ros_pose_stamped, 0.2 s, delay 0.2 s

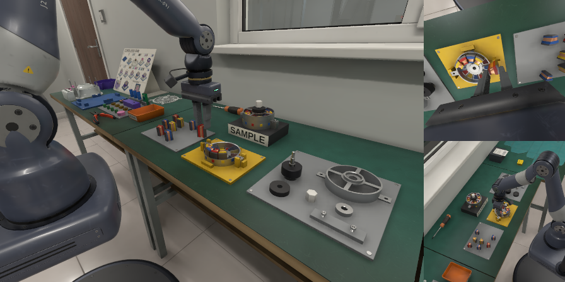R 449 66 100, 0 1 -100, -31 95 1, 23. Base. Camera 174 -464 343, 44 78 -45, 85 -52 -6
pose: {position: {x: 0.4487, y: 0.0661, z: 0.1005}, orientation: {x: 0.157, y: -0.988, z: -0.006, w: 0.001}}
gripper: {position: 0.0227}
base: {forward: 0.0000, left: 0.0000, turn_left: 0.000}

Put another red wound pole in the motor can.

pose: {position: {x: 0.4587, y: 0.0397, z: 0.0951}, orientation: {x: 0.244, y: -0.970, z: -0.003, w: 0.000}}
gripper: {position: 0.0000}
